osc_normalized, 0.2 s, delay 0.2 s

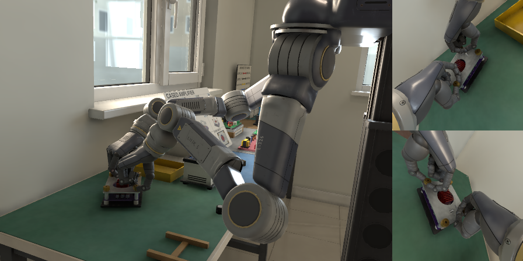R 553 128 37, 3 11 -99, 35 93 11, 0, tips 16 42 103, 20 51 105, 7 45 63, -10 43 56, -22 42 51. L 456 195 44, 0 0 -100, -100 -5 0, 0, tips 10 -36 107, 26 -55 108, 7 -44 71, -10 -41 63, -21 -40 57. Base. Camera 6 882 386, 38 -90 -21, -92 -40 5

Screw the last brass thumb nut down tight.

[0.000, 0.000, 0.000, 0.000, 0.000, 0.000, 1.00, 0.000, 0.000, 0.000, 0.000, 0.000, 0.000, 0.000, 0.000, 0.000, 0.000, 0.000, 0.000, 0.000, 0.000, 0.000, 0.000, 0.000, 0.000, 0.000, 0.000, 0.000, 0.88, 0.035, 0.011, -0.005, -0.032, -0.023, -0.004, 0.000, 0.000, 0.000, 0.000, 0.000, 0.000, 0.000, 0.000, 0.000, 0.000, 0.000, 0.000]
